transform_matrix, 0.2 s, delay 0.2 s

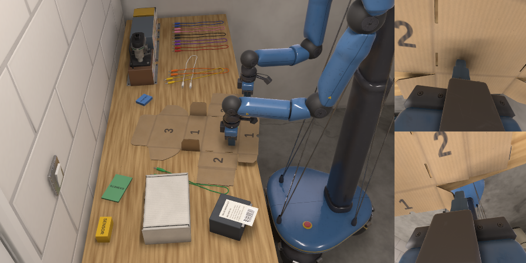R 376 -105 911, 0 0 -100, -22 -98 0, 0. L 476 117 875, -3 -14 -99, -21 -97 14, 0. Base. Camera 650 1352 2056, -2 -75 -67, -100 7 -5
right matrix: 0.976 -0.217 0.004 0.376 -0.217 -0.976 -0.003 -0.105 0.005 0.002 -1.000 0.911; gripper: 0.000
left matrix: 0.977 -0.213 -0.027 0.476 -0.214 -0.967 -0.135 0.117 0.002 0.138 -0.990 0.875; gripper: 0.000
base: 0.000 0.000 0.000

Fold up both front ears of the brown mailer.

right matrix: 0.978 -0.207 0.033 0.382 -0.210 -0.965 0.157 -0.083 -0.001 -0.160 -0.987 0.921
left matrix: 0.977 -0.211 -0.027 0.475 -0.212 -0.968 -0.136 0.118 0.002 0.139 -0.990 0.869
